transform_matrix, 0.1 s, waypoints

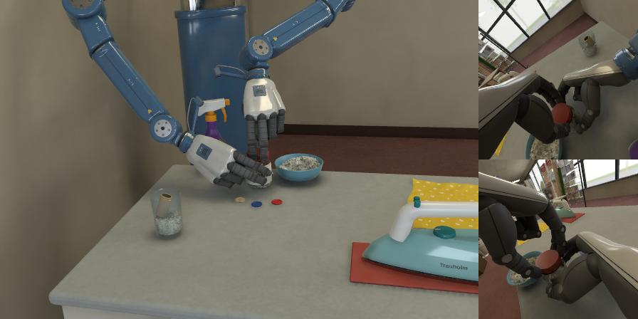R 590 -273 927, 10 81 -58, 99 -12 0, 63, tips 21 24 177, 34 108 178, 9 108 178, -14 61 79, -31 60 72. L 591 -269 985, 0 2 -100, -89 46 0, 51, tips 22 -27 176, 34 -99 177, 8 -100 178, -14 -61 79, -31 -59 72. Camera 1717 -979 1468, -81 47 -36, 52 85 -5
right matrix: 0.073 0.993 0.096 0.590 0.571 -0.121 0.812 -0.273 0.818 -0.005 -0.575 0.927; gripper: 0.063; thumb: 0.021 0.024 0.177; index: 0.034 0.108 0.178; middle: 0.009 0.108 0.178; ring: -0.014 0.061 0.079; little: -0.031 0.060 0.072
left matrix: -0.465 -0.885 0.005 0.591 -0.885 0.465 0.020 -0.269 -0.020 0.005 -1.000 0.985; gripper: 0.051; thumb: 0.022 -0.027 0.176; index: 0.034 -0.099 0.177; middle: 0.008 -0.100 0.178; ring: -0.014 -0.061 0.079; little: -0.031 -0.059 0.072

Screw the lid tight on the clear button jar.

right matrix: 0.061 0.994 0.090 0.590 0.573 -0.109 0.812 -0.274 0.817 0.002 -0.577 0.926; gripper: 0.048; thumb: 0.023 0.062 0.168; index: 0.032 0.088 0.174; middle: 0.008 0.089 0.172
left matrix: -0.762 -0.647 -0.005 0.593 -0.647 0.762 -0.001 -0.269 0.004 0.002 -1.000 0.987; gripper: 0.037; thumb: 0.023 -0.056 0.170; index: 0.032 -0.085 0.174; middle: 0.008 -0.085 0.174; little: -0.030 -0.059 0.072
